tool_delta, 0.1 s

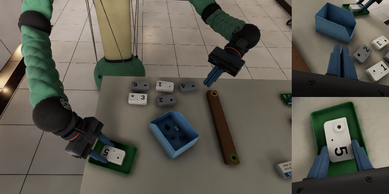R -104 547 182, 55 82 -18, -30 -1 -95, 41. L 236 438 396, -62 47 -63, -71 0 70, 3. Camera 569, 3 80 60, 100 -4 0

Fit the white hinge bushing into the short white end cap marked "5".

R501500501500500500511 L500500500500500500522
